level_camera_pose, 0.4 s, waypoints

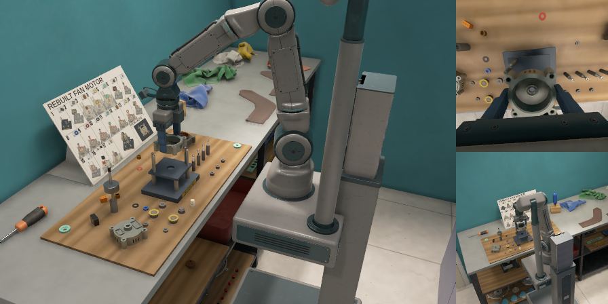R -165 657 1223, 1 100 0, 38 0 93, 77. Base. Camera 827, 1 49 87, 100 -2 0
R459664556501600500538500593077 B500500500

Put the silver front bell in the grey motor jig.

R458668555501600499538500593068
